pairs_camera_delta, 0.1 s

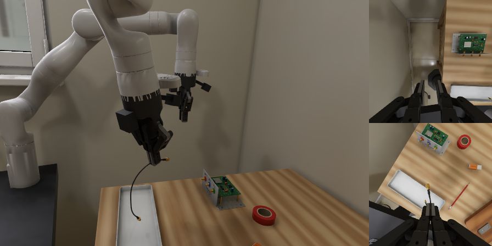R -68 68 501, 11 89 44, 74 22 -64, 1. L -4 -32 831, -5 96 28, 27 28 -92, 24. Camera 425, 5 -96 -28

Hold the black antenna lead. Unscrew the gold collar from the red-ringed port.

R: position x=-1 y=+1 z=-2 rotation rx=-0.5 ry=-0.2 rz=+0.2 grip=-1 | L: position x=+0 y=+0 z=+0
